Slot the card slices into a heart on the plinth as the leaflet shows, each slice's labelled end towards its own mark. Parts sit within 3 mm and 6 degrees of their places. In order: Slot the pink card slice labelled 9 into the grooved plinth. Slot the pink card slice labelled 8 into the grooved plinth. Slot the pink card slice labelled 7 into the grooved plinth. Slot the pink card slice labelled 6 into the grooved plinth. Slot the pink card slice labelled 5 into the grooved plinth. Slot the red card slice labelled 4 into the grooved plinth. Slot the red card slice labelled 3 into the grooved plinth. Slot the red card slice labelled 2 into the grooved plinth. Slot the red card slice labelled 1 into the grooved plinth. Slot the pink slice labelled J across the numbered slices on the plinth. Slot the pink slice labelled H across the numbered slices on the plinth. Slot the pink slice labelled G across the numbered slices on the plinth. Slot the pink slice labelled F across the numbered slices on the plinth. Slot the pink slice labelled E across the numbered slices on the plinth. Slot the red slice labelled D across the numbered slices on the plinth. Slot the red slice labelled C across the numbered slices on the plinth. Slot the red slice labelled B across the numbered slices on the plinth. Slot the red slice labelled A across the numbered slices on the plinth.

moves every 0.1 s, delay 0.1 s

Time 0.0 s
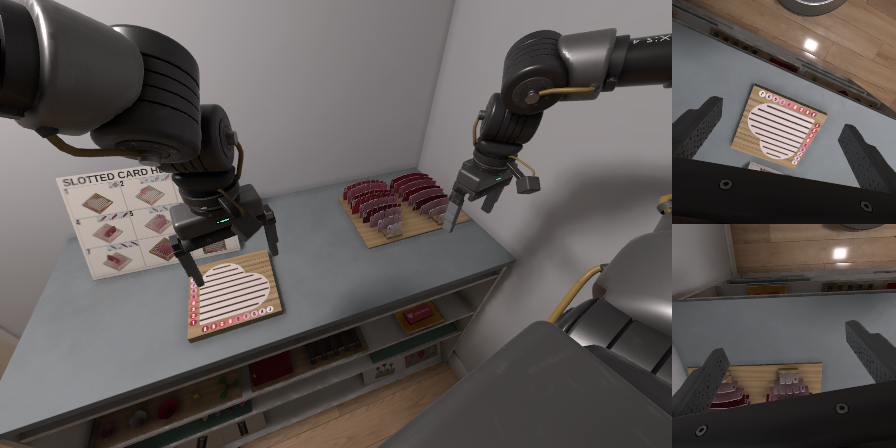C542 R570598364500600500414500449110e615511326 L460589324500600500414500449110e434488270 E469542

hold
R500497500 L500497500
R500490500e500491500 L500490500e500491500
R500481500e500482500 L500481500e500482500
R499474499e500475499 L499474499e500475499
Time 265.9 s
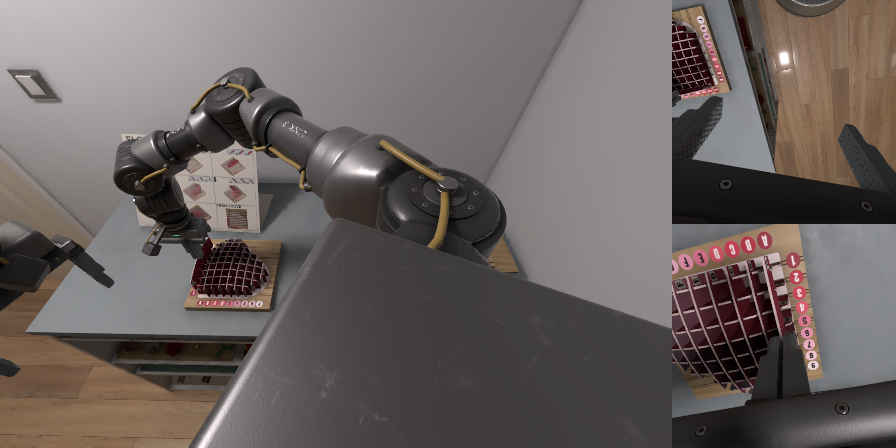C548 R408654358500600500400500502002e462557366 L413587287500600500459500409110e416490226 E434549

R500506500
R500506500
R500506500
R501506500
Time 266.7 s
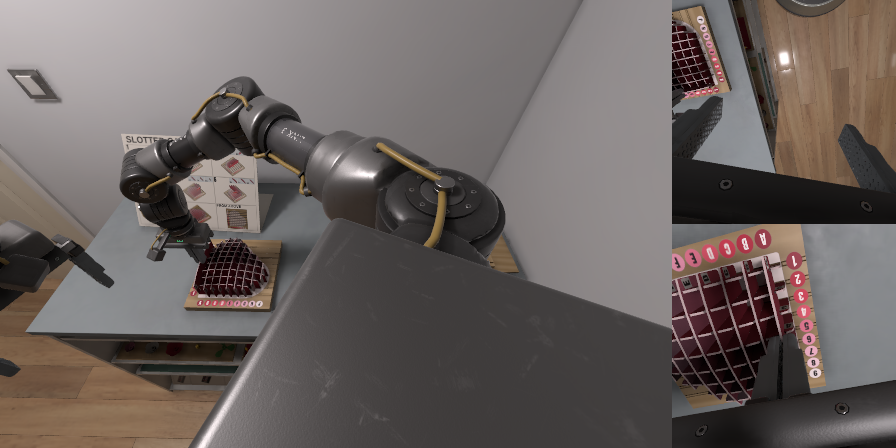C548 R408659358500600500400500502002e461560365 L413587287500600500459500409110e416490226 E434549

R500507500
R500506500
R500504499500500500510
R500501499500500500507
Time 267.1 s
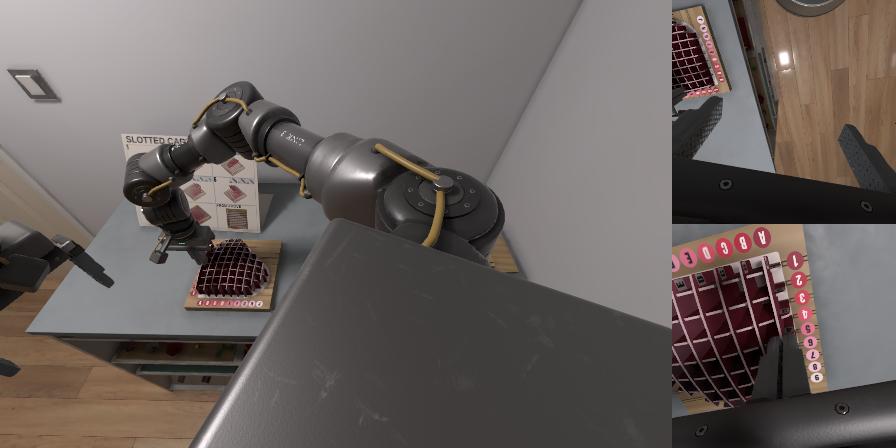C548 R408662358500600500400500502002e461562365 L413587287500600500459500409110e416490226 E434549

hold
R500499500
hold
hold
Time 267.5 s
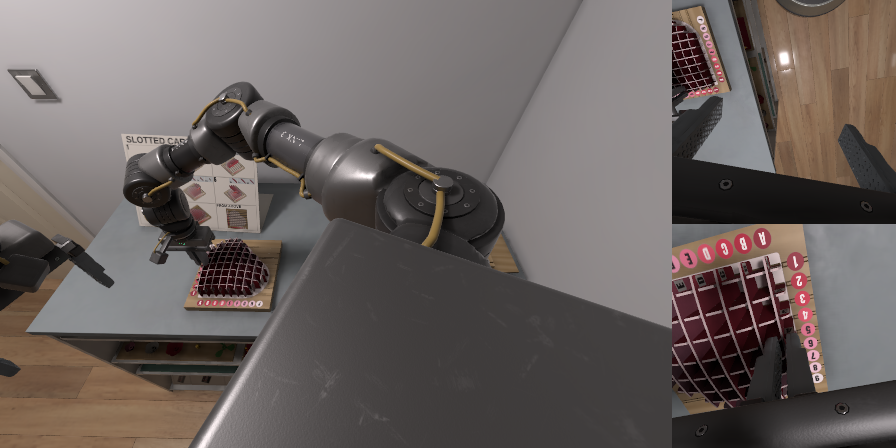C548 R408662358500600500400500502007e460562365 L413587287500600500459500409110e416490226 E434549

hold
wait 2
R500490500
R500479500500500500540
R501463500500500500540
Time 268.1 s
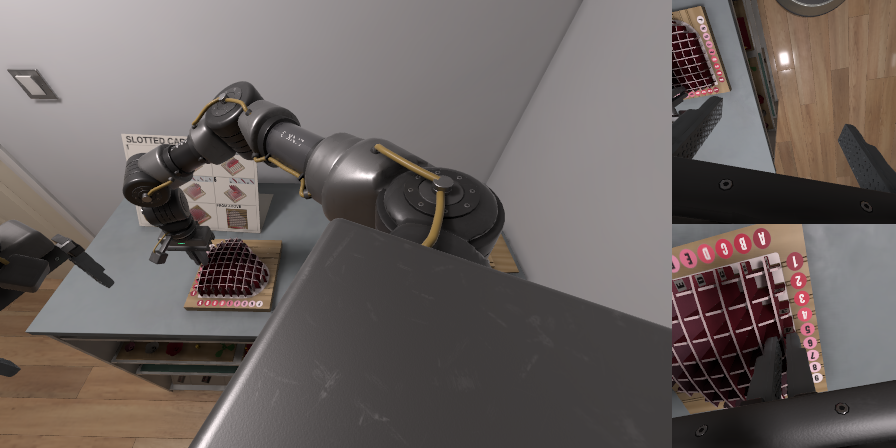C548 R408661358500600500400500502007e461561365 L413587287500600500459500409110e416490226 E434549

R504453498500500499540
R513446491500500500540e514458511
R525449483500500500540e519457513
R536461479500500500529e526466516
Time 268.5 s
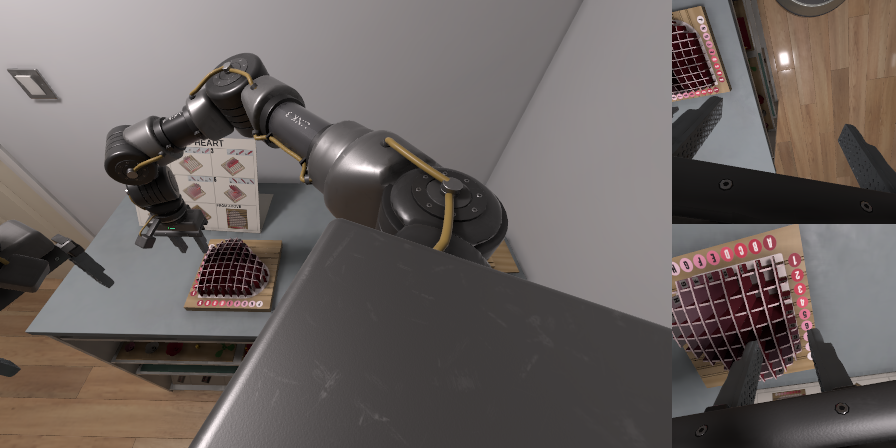C548 R409644357500600500400500502051e464550368 L413586287500600500459500409110e416490226 E434549

R538474477
R533486481
R523490486e511490505
R512496492e504492501
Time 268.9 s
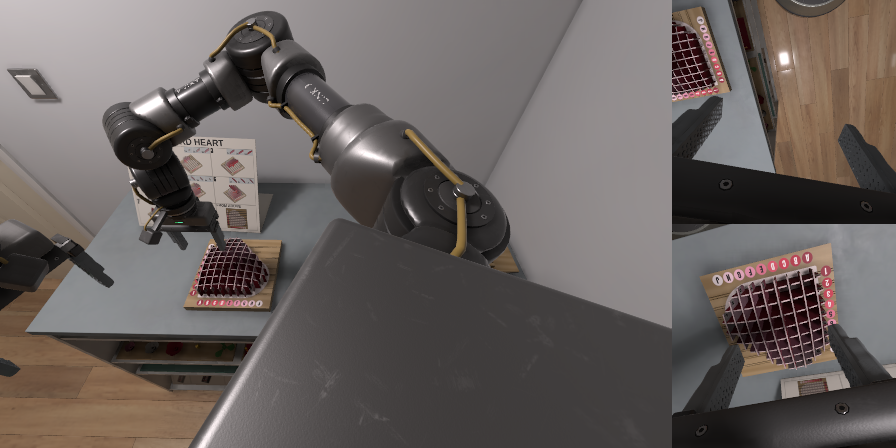C548 R423632349499600500400499502080e473540374 L413586287500600500459500409110e416490226 E434549

R505499496
hold
hold
hold
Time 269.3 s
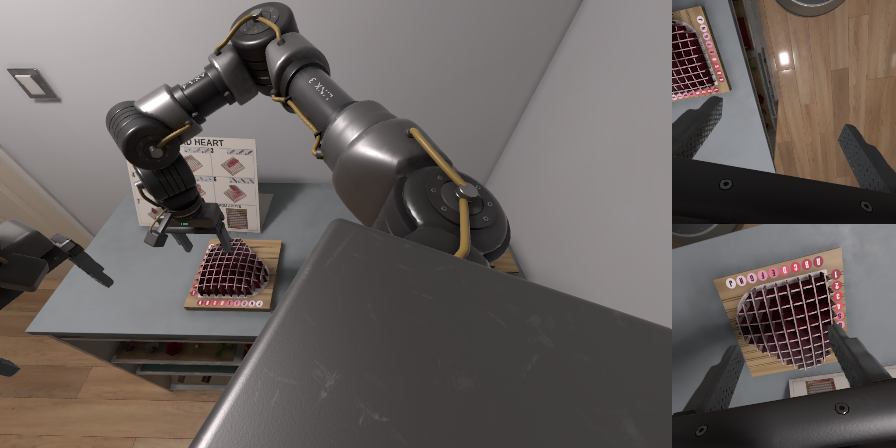C548 R426631347500600500400500502080e475538375 L413586287500600500459500409110e417490226 E434549

hold
hold
hold
hold
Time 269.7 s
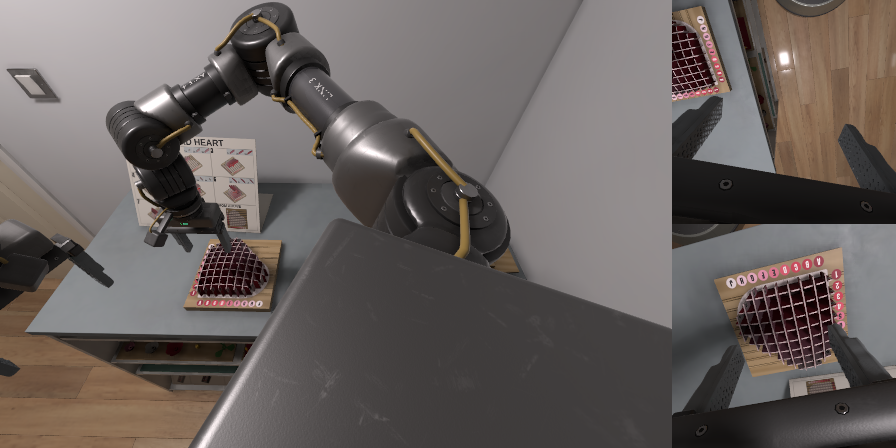C548 R426631347500600500400500502080e475538374 L413586287500600500459500409110e416490226 E434549

hold
hold
hold
hold
